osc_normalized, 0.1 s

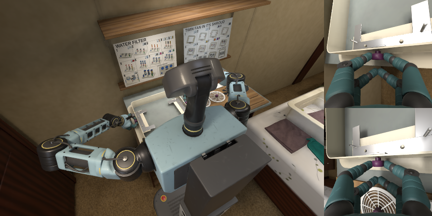R 469 -282 46, -39 40 -83, 90 -4 -44, 18, tips 19 -17 130, 19 18 130, -19 6 127, -19 -6 127. L 493 141 43, 35 -53 -77, -90 3 -43, 19, tips 19 17 130, 19 -18 131, -19 -6 127, -19 6 127. Base. Camera -188 204 828, 64 -27 -72, -44 -90 -6

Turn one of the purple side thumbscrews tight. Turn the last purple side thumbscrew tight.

[0.002, 0.000, -0.003, 0.003, 0.031, -0.001, 0.91, 0.000, -0.035, 0.012, 0.000, 0.053, 0.019, 0.000, 0.025, 0.010, 0.000, -0.025, 0.010, -0.005, -0.004, -0.004, -0.002, -0.029, -0.001, 0.91, 0.000, 0.033, 0.010, 0.000, -0.059, 0.019, 0.000, -0.025, 0.010, 0.000, 0.025, 0.010, 0.000, 0.000, 0.000]
